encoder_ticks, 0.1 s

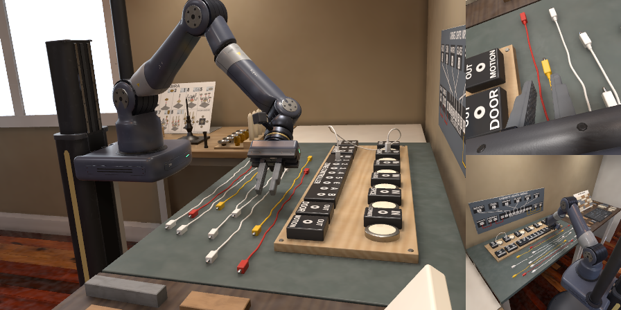R joints 15 60 74 -68 57 -57, 559 -315 896, -3 -79 -61, -100 4 -1, 21. Torso joints 525. Base. Camera 815 -1194 1187, -34 91 -22, 94 33 -7
2222,2733,2884,1276,2691,1401,21,525,0,0,2048

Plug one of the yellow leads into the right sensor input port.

2241,2768,2881,1226,2673,1431,21,525,0,0,2048
